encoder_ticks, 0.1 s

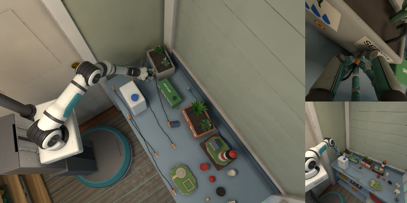R joints -37 76 75 -108 25 -120, 693 351 46, 67 1 -74, -14 -98 -14, 7, tips 0 -13 146, 21 -6 145, 6 10 146, -7 7 144, -10 -3 144. Torso joints 874. Base. Camera 530 -333 1474, 7 32 -95, 95 -32 -4
1629,2913,2906,821,2327,680,7,0,-13,146,21,-6,145,6,10,146,-7,7,144,-10,-3,144,874,0,0,2048

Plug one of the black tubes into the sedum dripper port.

1603,2950,2820,1053,2407,390,10,0,7,133,0,1,131,-10,-14,124,9,-12,125,14,5,125,874,0,0,2048
